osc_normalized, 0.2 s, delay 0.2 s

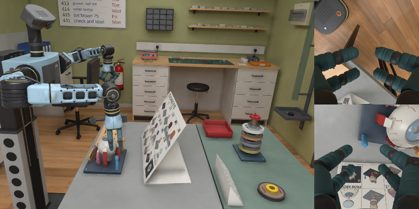R 509 -349 145, 5 7 -100, -21 98 6, 41, tips 19 -29 132, 19 28 132, -19 28 132, -19 -28 132. L 335 343 202, 0 0 -100, 64 77 0, 20, tips 19 18 109, 19 -18 109, -19 -18 109, -19 18 109. Base. Camera 684 -1223 638, -1 94 -34, 100 3 3

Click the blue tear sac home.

[-0.194, -0.014, 0.128, 0.073, -0.182, 0.340, 0.20, 0.000, 0.000, 0.000, 0.000, 0.000, 0.000, 0.000, 0.000, 0.000, 0.000, 0.000, 0.000, 0.001, -0.004, 0.001, 0.000, 0.000, 0.000, 0.64, 0.000, 0.000, 0.000, 0.000, 0.000, 0.000, 0.000, 0.000, 0.000, 0.000, 0.000, 0.000, 0.000, 0.000, 0.000]
